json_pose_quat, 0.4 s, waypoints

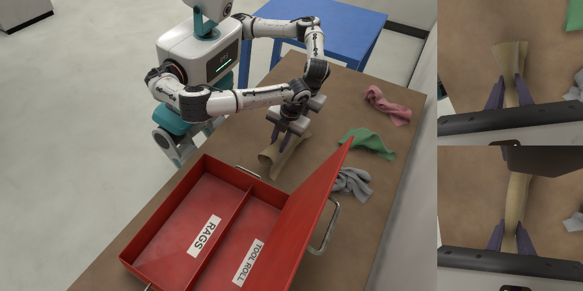R 474 -122 95, -8 0 -100, 100 2 -8, 27. L 473 11 95, -7 0 -100, 100 2 -7, 25. Base. Camera 704 -803 904, -38 53 -76, 81 59 1
{"right": {"position": [0.474, -0.122, 0.095], "rotation": [0.028, -0.700, -0.713, 0.027], "gripper": 0.027}, "left": {"position": [0.473, 0.011, 0.095], "rotation": [0.026, -0.699, -0.714, 0.026], "gripper": 0.025}, "base": [0.000, 0.000, 0.000]}

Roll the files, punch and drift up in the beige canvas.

{"right": {"position": [0.482, -0.121, 0.122], "rotation": [0.050, -0.699, -0.712, 0.050], "gripper": 0.021}, "left": {"position": [0.481, 0.012, 0.123], "rotation": [0.048, -0.698, -0.713, 0.045], "gripper": 0.020}}
